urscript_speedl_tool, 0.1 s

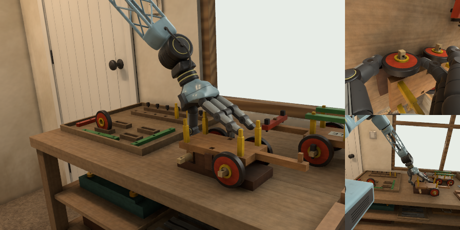R 106 306 854, 37 87 -34, 63 -50 -60, 77, tips 0 -54 176, 30 99 175, 0 47 178, -30 103 174. Camera 1181, -2 26 97, 100 6 0

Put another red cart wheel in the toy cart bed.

speedl(in_tool([-0.007, 0.000, 0.003, 0.00, 0.00, 0.00]), a=5)
rq_move(150)
set_thumb([0.000, 0.000, 0.000])
set_index([0.000, 0.000, 0.000])
set_middle([0.000, 0.000, 0.000])
set_ring([0.000, 0.000, 0.000])
